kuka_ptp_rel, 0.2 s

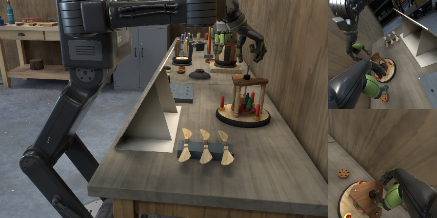R joints 94 0 -90 74 -120 71 -112, 558 129 244, 1 4 -100, 97 23 2, 45, tips 15 17 124, 24 77 126, 6 77 125, -10 40 66, -22 40 59. L joints 86 71 -80 97 119 -74 -54, 444 301 244, 0 0 -100, -22 98 0, 27, tips 15 -26 125, 24 -67 125, 7 -68 126, -10 -40 66, -22 -39 59. Torso joints 451. Base. Camera 362 -1007 464, -11 93 -36, 99 12 1

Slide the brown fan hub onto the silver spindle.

R: PTP_REL {A1 1.00, A2 0.57, A3 0.65, A4 0.65, A5 0.91, A6 0.81, A7 -0.39}
R: GRIP(44.8)
L: PTP_REL {A1 -0.53, A2 -1.66, A3 -0.04, A4 -2.61, A5 -0.69, A6 0.64, A7 0.22}
L: GRIP(40.3)
L: SET_thumb({thumb_x -0.1, thumb_y 10.7, thumb_z -0.1})
L: SET_index({index_x 0.0, index_y -11.4, index_z 0.0})
L: SET_middle({middle_x 0.0, middle_y -10.5, middle_z 0.0})
